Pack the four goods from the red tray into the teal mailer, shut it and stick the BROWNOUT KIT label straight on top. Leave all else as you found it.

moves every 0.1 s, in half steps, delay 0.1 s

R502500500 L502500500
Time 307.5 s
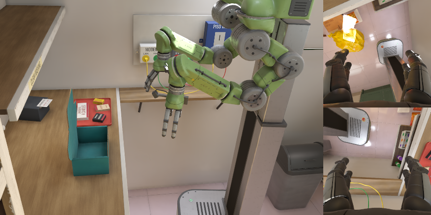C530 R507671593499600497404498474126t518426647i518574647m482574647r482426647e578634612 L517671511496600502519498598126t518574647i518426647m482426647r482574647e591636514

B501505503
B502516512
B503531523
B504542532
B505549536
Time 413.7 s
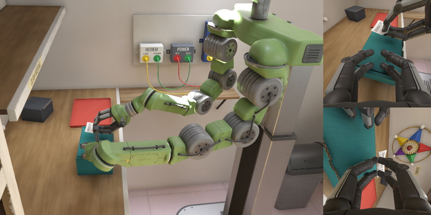C530 R443680511415552491448415495000t519496647i518507646m482506645r482494646e552674564 L443686486467552579593503537015t518515647i518485647m482484647r482515647e536656464

R517504487
Lm500500499
R502500502
hold
hold
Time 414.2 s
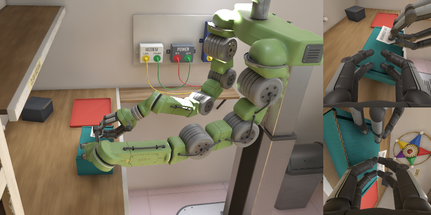C530 R448681507416553490448415494000t519496647i518507646m482506645r482494646e553674564 L443686486467552579593503537015t518515647i518485647m482484647r482515647e536656464

Lm500501500r500499500
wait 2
R500512502501494494500
R498522502503490486500r500514493
R498520502504492476500
R498512500506498471500 Lm500502500
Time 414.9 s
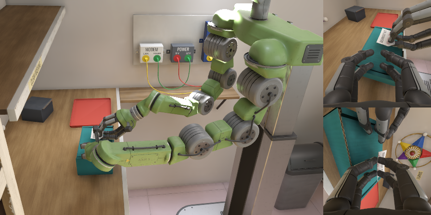C530 R448684507419557487444418491000t519496647i518507646m482506645r482494646e553674564 L443686486467552579593503537015t518515647i518485647m482484647r482515646e536656464

R498508500507500465500
R498506500505500464500
R496504501505500464500
R496502501505500464500
R496500501507500465500
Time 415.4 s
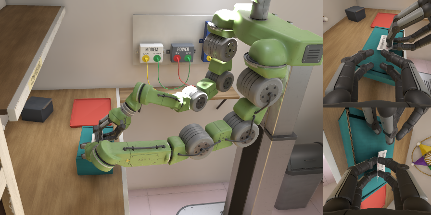C530 R447687507439579490422438487000t519496647i518507646m482506645r482494646e542665558 L443686486467552579593503537015t518515647i518485647m482485647r482515646e536656464

R496502499507500465500 Lm500502499
R494502499505500464500
R494500501505500464500
R492500500507500465500
R492502500507500465500
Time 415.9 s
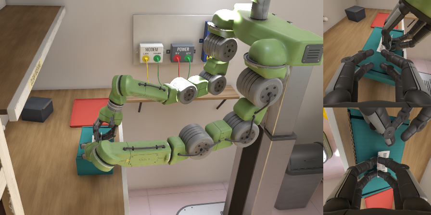C530 R446689507467594495407467485000t519496647i518507646m482506645r482494646e528652552 L443686486467552579593503537015t518515647i518485647m482485647r482515646e536656464

R494502501505500464500 Lr500501500
R494502501505500464500e435440478 Lm500503500
R494504501505500464500
R494506501504500466500t500508496i500493498m500494498r500510495e435450478 Le498498500
R498506502504500480500t500503499i500498500m500498500r500504499 Lm500503499
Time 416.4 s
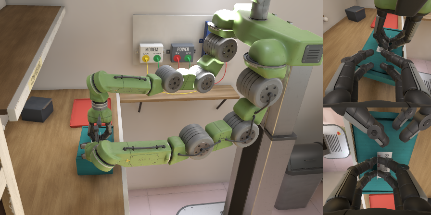C530 R445689507500600500401500484000t519496647i518507646m482506645r482494646e512635546 L443686486467552579593503537015t518515647i518485647m482485647r482515646e536656464

Rt500499500i500501500m500501500r500499500
Rt500499500m500502501
R502506502500500500500t500498499i500503500m500503500r500499499
Rt500498500i500504501m500504501r500498500
Rt500493500i500508501m500508501r500494500
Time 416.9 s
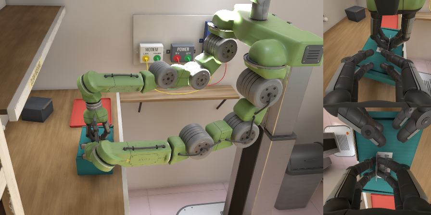C530 R445689506509600501402509484000t519493647i518507645m482506645r482492646e506631544 L443686486467552579593503537015t518515647i518485647m482485647r482515646e536656464

Rt500486500i500516502m500517502r500487500
Rt500486499i500519503m500520502r500486500
Rt499487499i500521504m500521503r500488500 Lm500502499
Rt499490500i500522505m500521505r500490501 Lr500499500
Ri500523505m500521505r500491500
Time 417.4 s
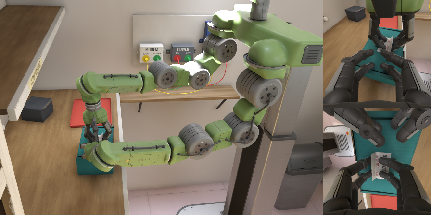C530 R444690506509600502402509484014t519482646i518512642m482513642r482482646e506631544 L443686486467552579593503537015t518515647i518485647m482487646r482516647e536656464

Rt500497500i500510504m500511504r500497500 Lm500499500r500498500
R504504503t500506499i500499502m500501502r500504498
Rt500511498i500492500m500494500r500509497 Lm500498501
Rt500511498i500489498m500491499r500512496 Lm500498501
Lm500498501
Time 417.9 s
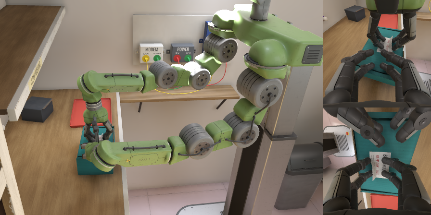C530 R445689506508600501402508484020t518481645i518517645m482517644r482484645e507631544 L443686486468552579593502537015t518515647i518485647m482487646r482515647e536656464

Rt500505499i500493498m500493499r500507499 Lm500497501
Rt500494503i500509504m500509505r500488505
Rm500513505r500484506
Rm500515505r500482505 Lm500497501
Ri500508502m500513504r500487503 Lm500497501
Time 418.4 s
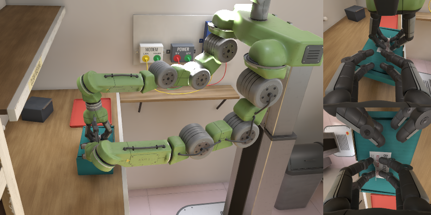C530 R445689506509600502402509484014t518483646i518513645m482512645r482486645e507631544 L443686486468552579593502537015t518515647i518485647m482486646r482515647e536656464

Ri500508502m500514504
Rt500498500i500511503m500517505r500490501 Lm500497501
R503506496500506500500t500497500i500514503m500520505r500490501 Lm500496502
R503506493500510500500t500498500m500520504r500492500e497506495 Lr500500501e498500500
R507506487t500496500i500517503m500525504r500490500e497510493 Lr500501500e498498500
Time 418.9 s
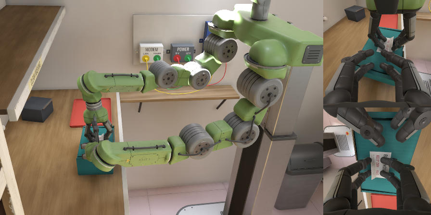C530 R445689506508600502401508485021t518480647i518516645m482515645r482478648e507631544 L444686486468552579593502537015t518515647i518485647m482486646r482514647e536656464

R508508487t500498500r500502499e499514494 Lm500497501r500501500e498496500
R518510493t500494499i500516501m500522501r500501498
R529512499t500497500i500512501r500503499e510510502 Le498508502
R538512503t500494500i500512500m500518500r500498499e527520509
R542512504m500512500e529522509
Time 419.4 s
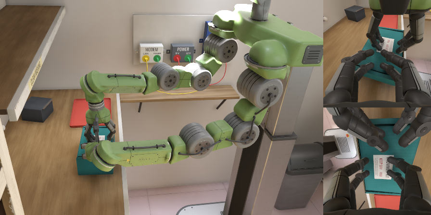C530 R448688505507600501401507488045t518474646i518534647m482535647r482473647e509633543 L444686486468552579593503537015t518515647i518485647m482485646r482515647e536656464

R540514503501500496500i500501500m500504500e525520509
R536512505i500497500m500494501
R529512508i500494500m500487501 Lm500496501
R520512512i500492500m500483501
R512512523i500492500m500475501 Lr500499500
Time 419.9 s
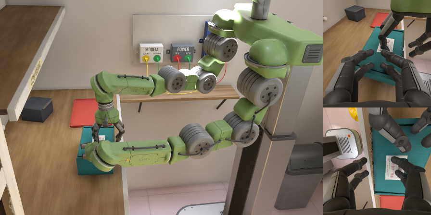C530 R456688505506600501401506488053t518470647i518539647m482555646r482470646e516637546 L443686486468552579593502537015t518515647i518485647m482486646r482516647e536656464

R505512529i500493500m500474500
R497512528i500495500m500478499
R490512521m500478499 Lm500496502r500498500
R482508511m500487499
R473506505i500502501m500499500
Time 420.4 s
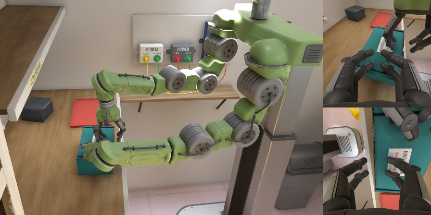C530 R456689510507600501401507488042t518470647i518528646m482525646r482470646e517638548 L444686486468552579593502537015t518515647i518485647m482485647r482515647e536656464

R467504502i500506502m500507501 Lr500499499
R465504500i500508502m500511501 Lm500497501
R472504499i500510502m500512501 Lr500501500
R478506500i500511502m500512501 Lm500497501
R487506502i500511503m500511502
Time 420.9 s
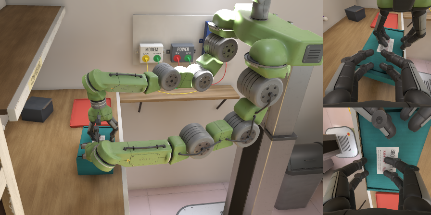C530 R448689510509600501401509488039t518470647i518524645m482524645r482470646e510634546 L444686486467552579593503537015t518515647i518485647m482485647r482514646e536656464

Ri500512503m500510502
Rm500509502
Ri500511502 Lm500498501
R500506502t500497500i500515502m500511502r500497501 L499504504t500502500i500497500m500495500r500503500
R500494502t500492500i500521501m500517501r500491500 L499496504t500508500i500492500m500489500r500509500
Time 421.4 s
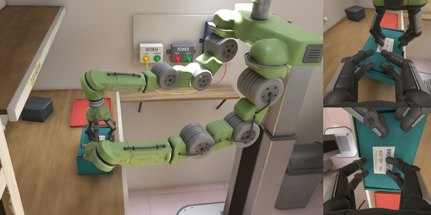C530 R447688509508600501401508488042t518470647i518528646m482530646r482470646e508634546 L444686486467552579593503537015t518515647i518485647m482484647r482515647e536656464

R501478504500500500500t500487500i500528499m500524500r500486500 L500486502t500513500i500487500m500481500r500514500
R510460514498500510500t500484500i500530497m500524498r500483500 L504474499t500516500i500483500m500479499r500517500
R521448526496500520500t500485500i500513498m500511499r500484500e547520523 L511468496t500517500i500482500m500484499r500518500
R534456537496500530500i500499500m500501500e565546533 L520464490t500517500i500482500m500486500r500518500
R539468544498500534500i500493501 L524462482t500518500i500482500m500486500r500518500
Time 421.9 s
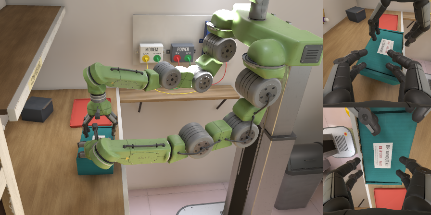C530 R447682512502600500401502488093t518451647i518561645m482557646r482452647e514634549 L443683485468552579593502537051t518534647i518467647m482463646r482533647e537654464

R538478548497500536500i500494501m500497500 L530470473t500514500i500485500m500488501r500514500
R534480547495500536500m500498500 L533476466m500492500
R532482545495500536500 L536480460
R534482545497500536500 L539482456
R536482547497500536500 L543482457r500501500
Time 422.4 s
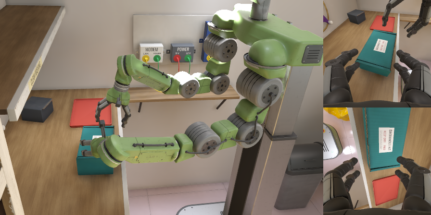C530 R455675523469595496406469489090t518447647i518554646m482554646r482447647e534651560 L451675477467552579593502537090t518553647i518448647m482447647r482552647e541652461

R536482547497500536500 L542482459
R534482547497502536500 L537484464
R532482545496502534500 L530486469
R526486537497500528500 L526490472
R519490528498500522500 L521490477
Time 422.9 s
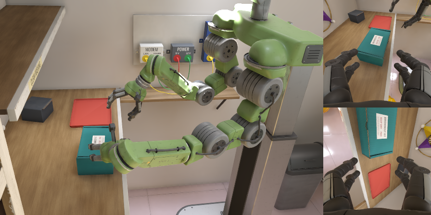C530 R463670535440580493421440491090t518447647i518553647m482553646r482447647e555665571 L461671467467552579593502537090t518553647i518447647m482447647r482552647e546650458

R512494514500500512500 L512494488
R505496505
hold
hold
hold
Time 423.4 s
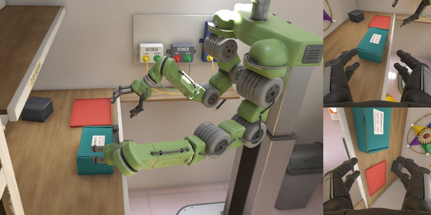C530 R466669538432573492427432491090t518447647i518553647m482553646r482447647e561669575 L463670463467552579593502537090t518553647i518447647m482447647r482552647e547649456

hold
L504498503
R504500503
hold
hold
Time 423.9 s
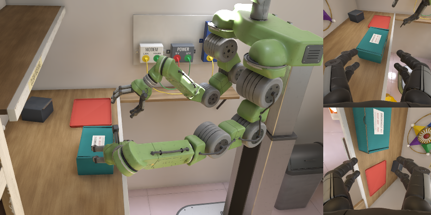C530 R466669538433573492427432491090t518447647i518553647m482553646r482447647e561669575 L464670464467552579593502537090t518553647i518447647m482447647r482552647e547649456

hold
hold
hold
hold
hold
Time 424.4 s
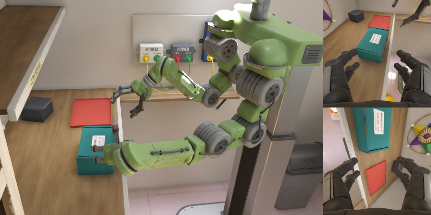C530 R466669538433573492427432491090t518447647i518553647m482553646r482447647e561669575 L464670464467552579593502537090t518553647i518447647m482447647r482552647e547649456

hold
hold
hold
hold
hold
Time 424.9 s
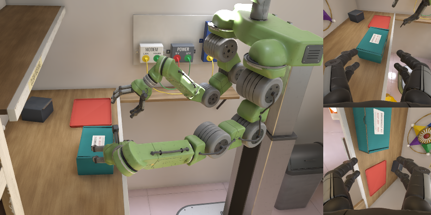C530 R466669538433573492427432491090t518447647i518553647m482553646r482447647e561669575 L464670464467552579593502537090t518553647i518447647m482447647r482552647e547649456

done
